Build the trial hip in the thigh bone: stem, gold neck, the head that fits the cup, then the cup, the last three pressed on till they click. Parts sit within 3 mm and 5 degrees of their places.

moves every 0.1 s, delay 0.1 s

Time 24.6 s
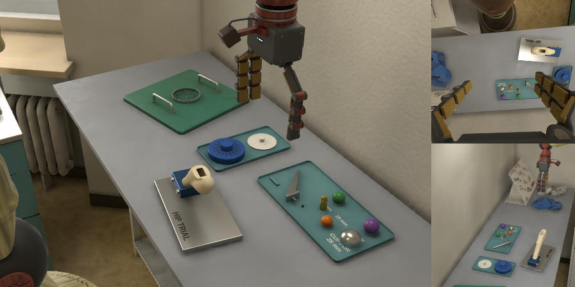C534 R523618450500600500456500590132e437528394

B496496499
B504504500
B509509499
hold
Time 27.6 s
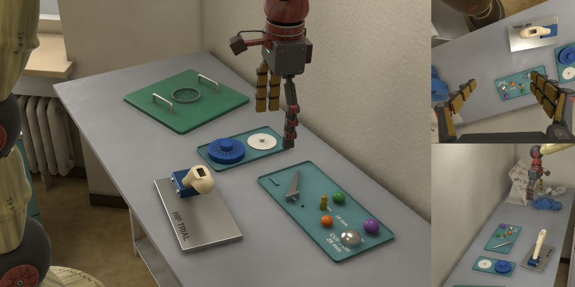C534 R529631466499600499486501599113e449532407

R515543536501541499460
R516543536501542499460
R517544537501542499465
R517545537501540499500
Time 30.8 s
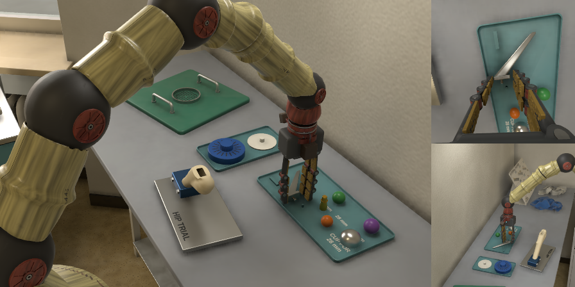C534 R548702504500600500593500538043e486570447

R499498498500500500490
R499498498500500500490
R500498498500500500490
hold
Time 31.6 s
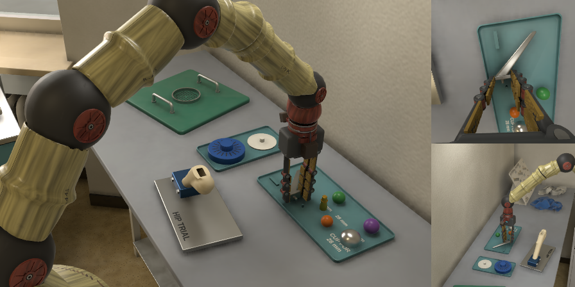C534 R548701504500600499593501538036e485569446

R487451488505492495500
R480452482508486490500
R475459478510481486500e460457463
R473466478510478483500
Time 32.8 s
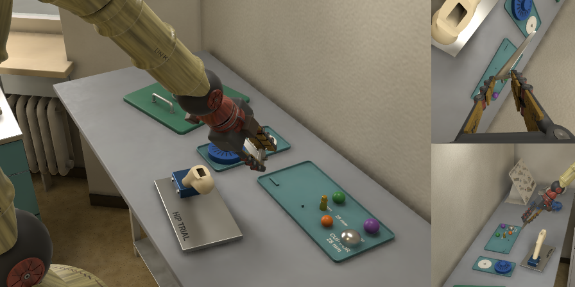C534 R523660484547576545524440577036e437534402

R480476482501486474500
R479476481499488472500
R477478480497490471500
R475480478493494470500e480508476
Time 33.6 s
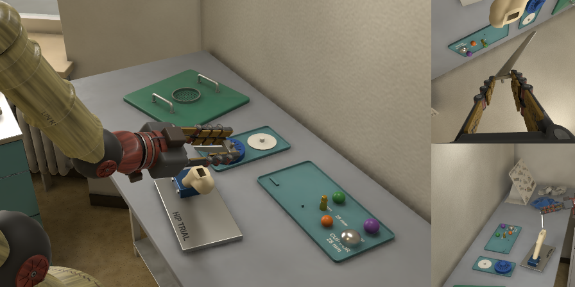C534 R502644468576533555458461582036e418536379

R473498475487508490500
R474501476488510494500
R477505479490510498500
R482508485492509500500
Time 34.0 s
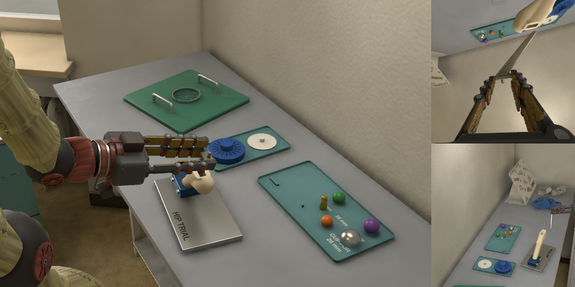C534 R491643457587528540463484591036e422536375

R489506493
R495502498499502501500
R499499500
Re500526463
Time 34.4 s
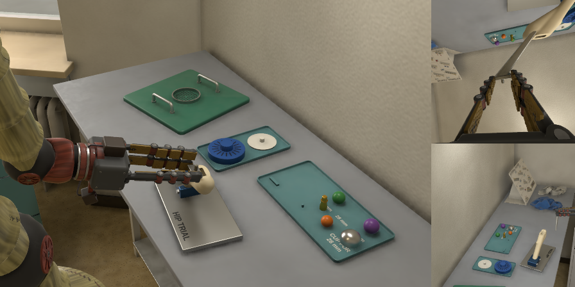C534 R486646454590531531471491595036e424535379

Re500502500
hold
R500499501501500499500
R505500508503500495500
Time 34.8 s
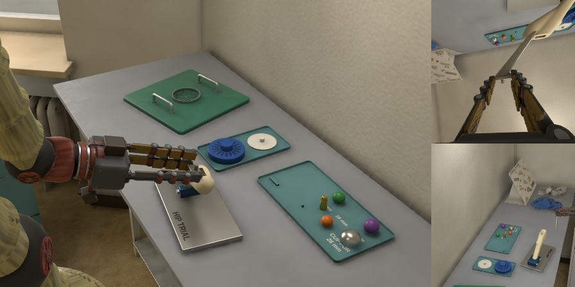C534 R486646454590531531471491595036e424535379

R510503515504500492500
R513504520504500490500
R512504520504499490500
R510503516504499492500
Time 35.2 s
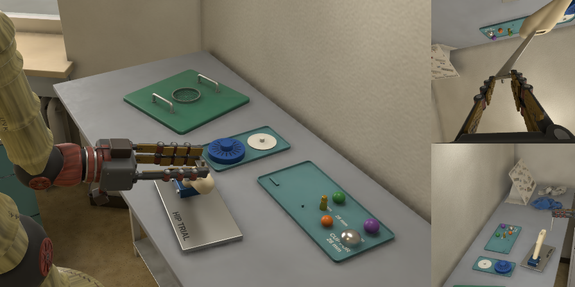C534 R490648460593521531470490595036e424539395

R507502511504499493500
R504504510503500495500
R500508512502500497500
R497511514
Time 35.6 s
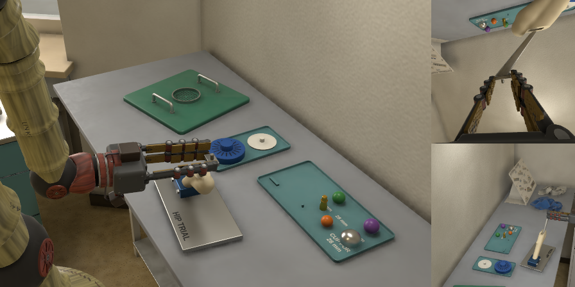C534 R494650466594510532469488594036e426545410

R495513514
R494514513500499500500
R494514512
R495513512
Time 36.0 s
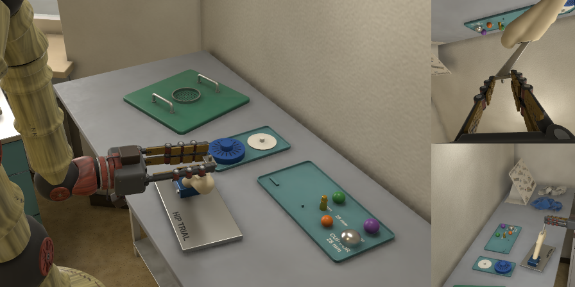C534 R492656473594509532469488594036e425550421

R495513512
R495512511
R495510510
R496508509
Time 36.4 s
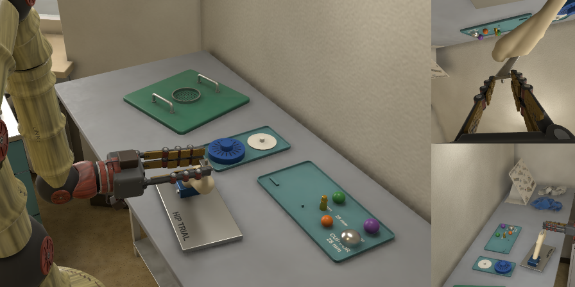C534 R490662478594509532469488594036e424555430

R496509508
R496509508
R496508507500500500531
R497504504
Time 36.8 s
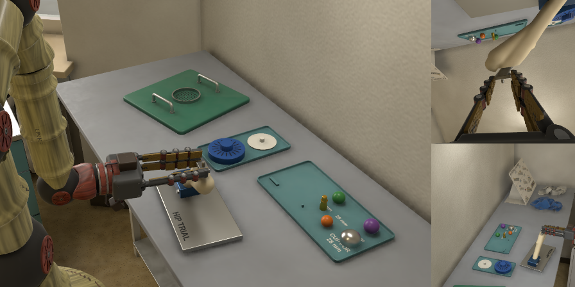C534 R489667483594509532469488594036e423560436

hold
hold
hold
R500498499
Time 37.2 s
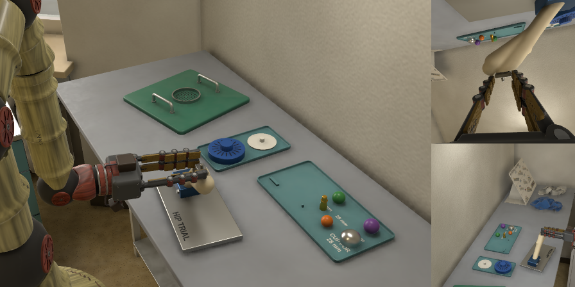C534 R488668484594509532469488594043e423561438

hold
hold
hold
hold
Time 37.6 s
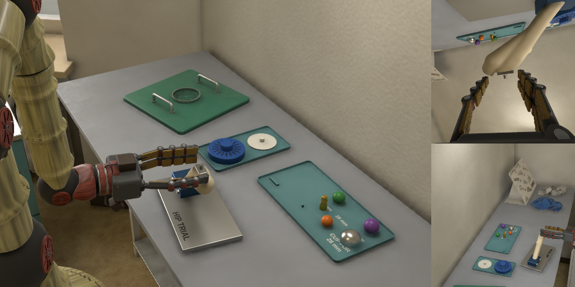C534 R488668484594509532469488594067e423561438

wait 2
R498488498499497500500
R498478498497493501461
R502472499493486504500
R509473501490481506500
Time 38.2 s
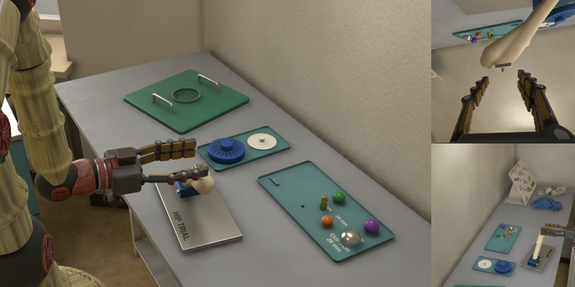C534 R488663484591511539462491592067e424556432

R518479503490481508500
R525486505491483510500
R530491508491486513500
R533493509492488516500
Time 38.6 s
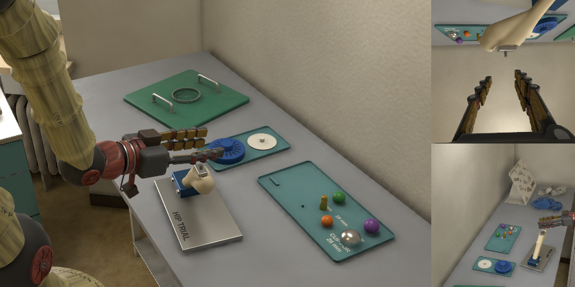C534 R496655486576528559439497579049e429542407

R536495509492491520500
R538498507490496522500
R538501505488500522500
R532504504488502519500
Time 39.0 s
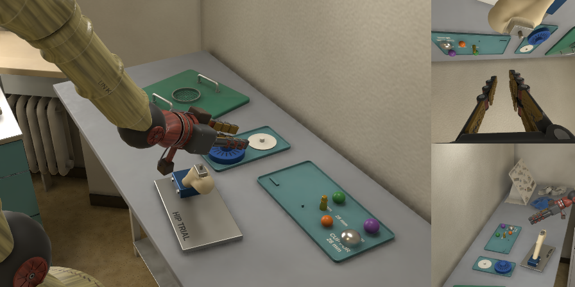C534 R512654490557555560433489574028e429536396

R528506501488503515500
R525507501488504513500
R526510502487504513500
R527513503486503515500
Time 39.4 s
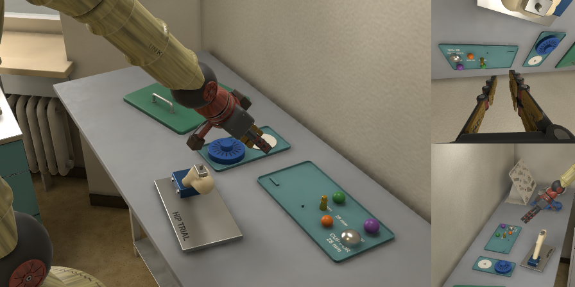C534 R524657491545577546440488579028e437535402

R530518503485504516500
R531523503484505517500
R531527503483504518500
R531528503483504518500
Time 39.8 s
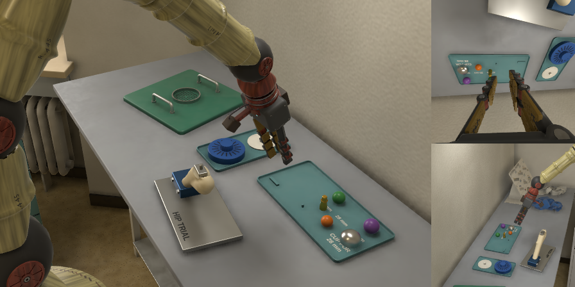C534 R537666493525594524447493584028e454539416

R531529503485504516500
R532529503487504514500
R533529504491503510500
R534529505495502505500
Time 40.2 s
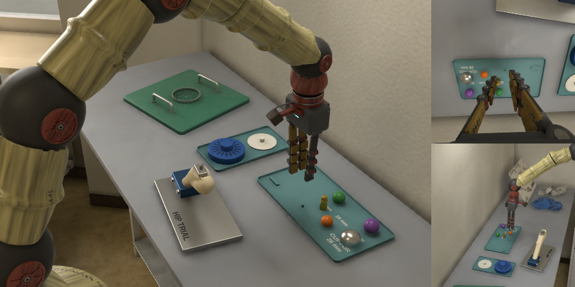C534 R551679495502600502452499588028e477554433

R530526504
R523520503
R514511501
hold
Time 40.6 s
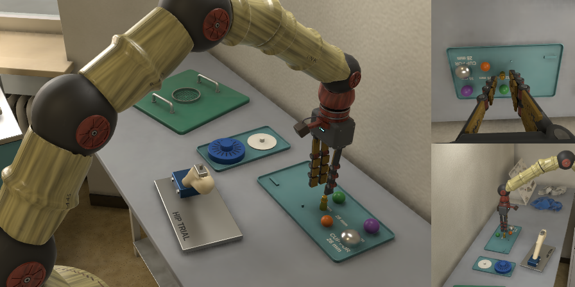C534 R563690498499600499453500588028e490568441

R500498499
hold
hold
R500503499
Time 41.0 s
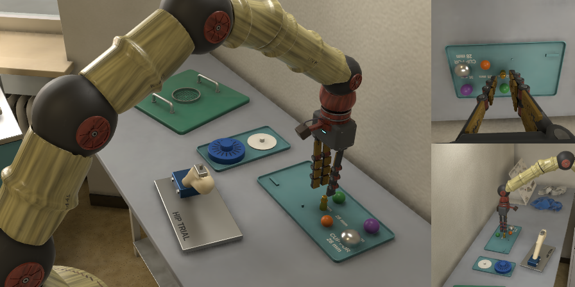C534 R564690498500600500453500588028e491569441

R501511499
R501516498
R500516498500500500472
R499510499
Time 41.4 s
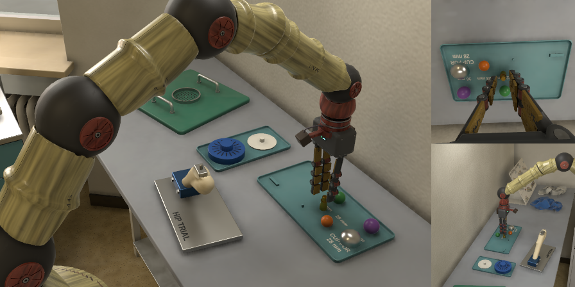C534 R564696498500600499453501588028e492572442

R499503499
hold
hold
hold
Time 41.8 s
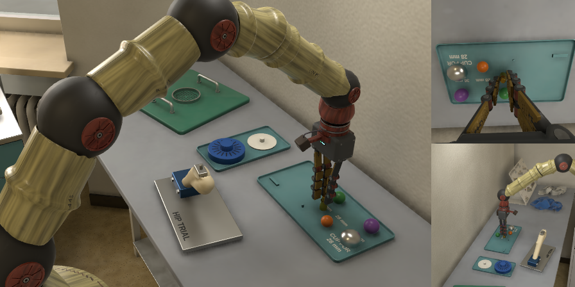C534 R564698498500600499453501588013e493573443

hold
hold
hold
hold
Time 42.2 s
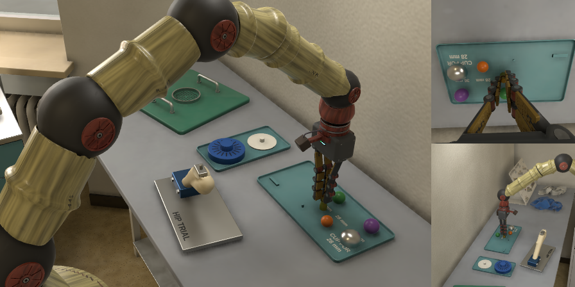C534 R564698498500600499453501588009e493573443

hold
R499491498
R499480498
R494465498
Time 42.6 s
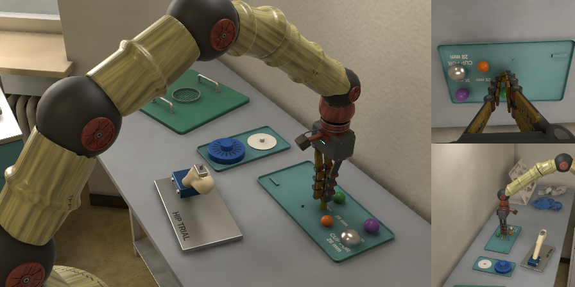C534 R564696498500600499453501588009e493573442

R485455496
R473452495
R461456493
R453462491
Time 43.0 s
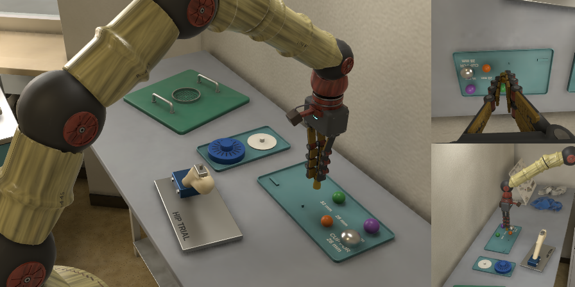C534 R556679496501600500453500588009e485562438

R450465490
R449467490
R449467490
R449468490
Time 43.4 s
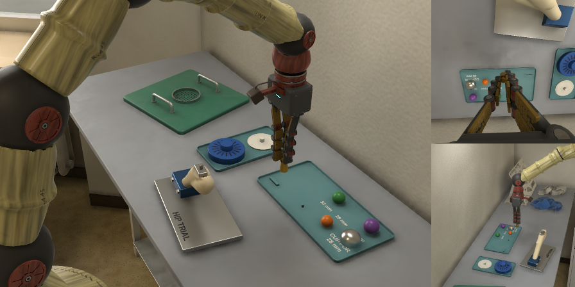C534 R535665493501600500453501588009e468548430

R448469490
R449475490
R451482491
R455489492
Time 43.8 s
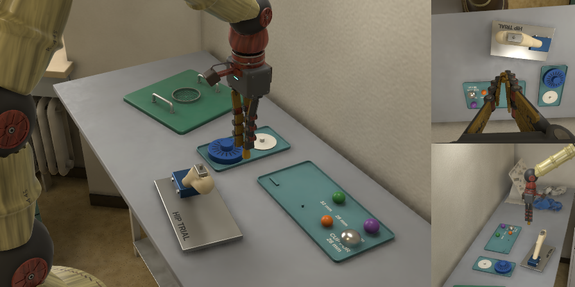C534 R514653489501600500453501588009e452538420

R457494492
R462498492
R469500493
R480500495
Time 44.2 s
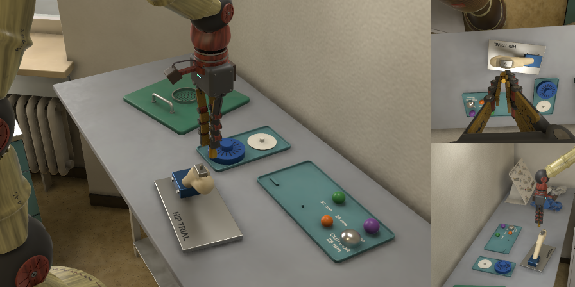C534 R497652487501600500453501588009e442534412

hold
hold
R500500499
R497504498
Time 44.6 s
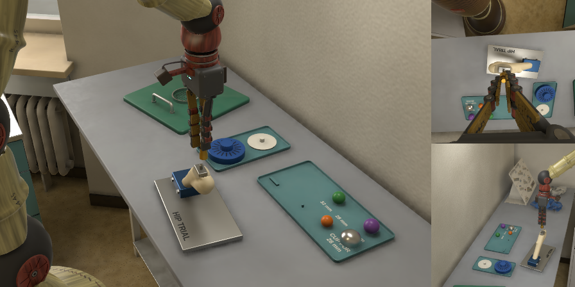C534 R494652486500600499453501588009e440533411

R494508497
R495509497
R498509498
R500510498
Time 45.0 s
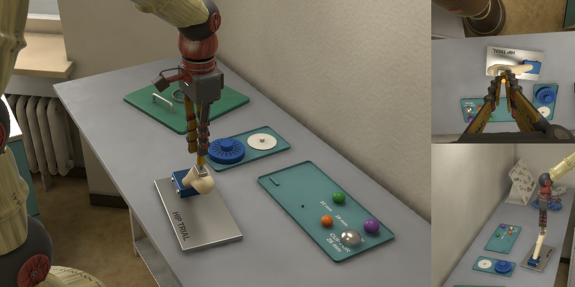C534 R492656486500600499453501588009e440534411

R500510499
R499509499
R498508498
R499508498
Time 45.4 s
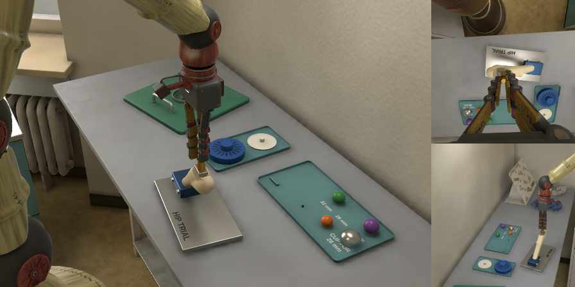C534 R492659486500600500453500588009e441535413

hold
hold
R499504498
R499500498500500500515
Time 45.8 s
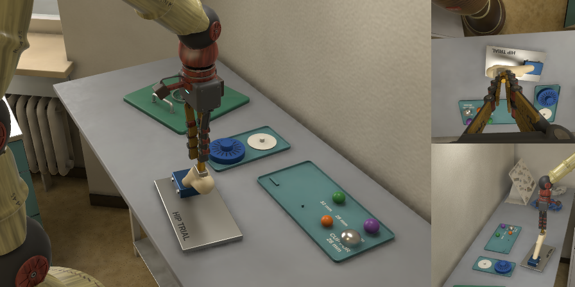C534 R492659486500600500453500588009e441535414

R499499498
hold
hold
hold
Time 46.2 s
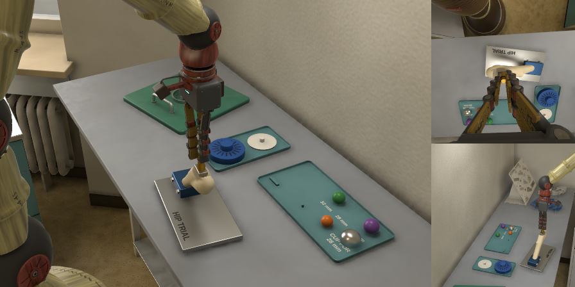C534 R492660486500600499453501588014e441535413

hold
R500495499
R502486499
R509476499500500500520
